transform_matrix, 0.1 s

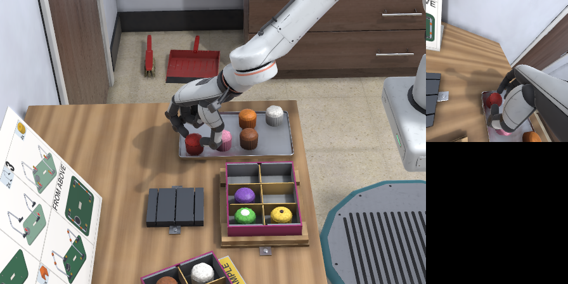R 674 124 32, 5 3 -100, 79 -61 2, 19, tips 24 37 155, 24 94 157, 9 61 100, -14 57 89, -30 56 80. Camera 620 1340 1051, 1 -76 -64, -100 1 -2
matrix: 0.607 0.793 0.048 0.674 0.793 -0.609 0.027 0.124 0.050 0.022 -0.998 0.032; gripper: 0.019; thumb: 0.024 0.037 0.155; index: 0.024 0.094 0.157; middle: 0.009 0.061 0.100; ring: -0.014 0.057 0.089; little: -0.030 0.056 0.080

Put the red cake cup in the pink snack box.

matrix: 0.607 0.793 0.048 0.675 0.793 -0.609 0.027 0.124 0.050 0.022 -0.998 0.039; gripper: 0.004; thumb: 0.024 0.041 0.153; index: 0.025 0.090 0.156; middle: 0.009 0.061 0.096; ring: -0.014 0.058 0.085; little: -0.029 0.057 0.078
